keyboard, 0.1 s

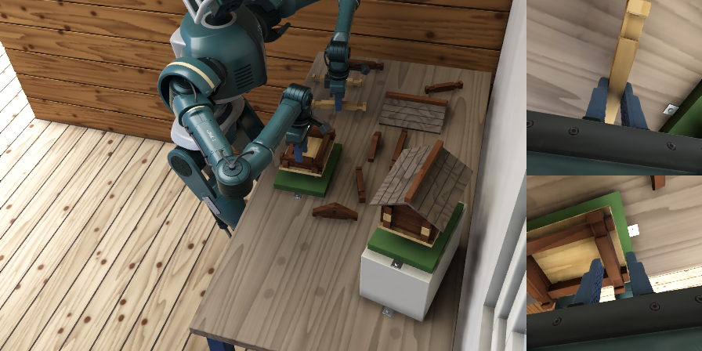R 7 1219 1281, 0 100 0, -38 0 -93, 31. L 141 1299 1586, 0 100 0, -18 0 -98, 17. Base. Camera 1359, -6 71 70, 100 8 0

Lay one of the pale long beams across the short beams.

R> d2 r3 s16 e3 z5 L> a2 r13 s6 q4 x17
